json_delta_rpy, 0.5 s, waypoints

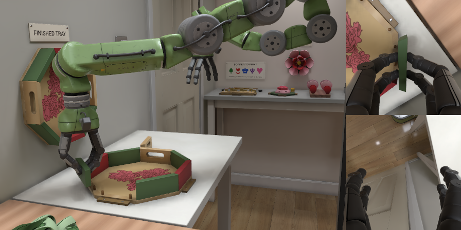R 475 -222 203, 0 0 -100, 34 94 0, 126, tips 18 -74 147, 18 74 147, -18 74 147, -18 -74 147. L 570 528 65, 0 0 -100, 70 72 -1, 7, tips 19 10 145, 18 -13 146, -18 -12 146, -18 11 146. Base. Camera 77 1211 351, 34 -92 -20, -94 -35 -2

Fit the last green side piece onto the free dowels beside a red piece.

{"right": {"position": {"x": -0.1, "y": -0.1, "z": 0.0}, "rotation": {"roll": 0.1, "pitch": 0.1, "yaw": 0.0}}, "left": {"position": {"x": -4.1, "y": -5.4, "z": -2.1}, "rotation": {"roll": -0.1, "pitch": 0.1, "yaw": -0.5}, "grip": 0.00, "thumb": {"thumb_x": -1.0, "thumb_y": -31.0, "thumb_z": -21.0}, "index": {"index_x": 0.0, "index_y": 46.0, "index_z": -36.0}, "middle": {"middle_x": 0.0, "middle_y": 46.6, "middle_z": -36.5}, "ring": {"ring_x": 0.0, "ring_y": -44.0, "ring_z": -33.0}}, "base": {"forward": -0.1, "left": 0.0, "turn_left": 0.0}}
